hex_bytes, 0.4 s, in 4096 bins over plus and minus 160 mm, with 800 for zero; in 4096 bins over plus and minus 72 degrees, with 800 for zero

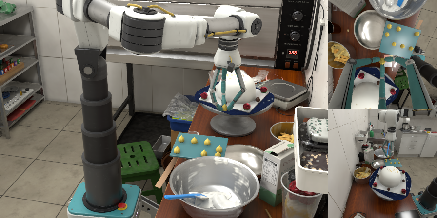R 195 639 1259, 1 100 0, -87 0 50, 17, tips 0 -15 199, 12 7 200, -13 7 199. Base. Camera 1628, 0 46 89, 100 1 0

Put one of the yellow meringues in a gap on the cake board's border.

4459135717F880080FFD1800800800800800800800800800800800800
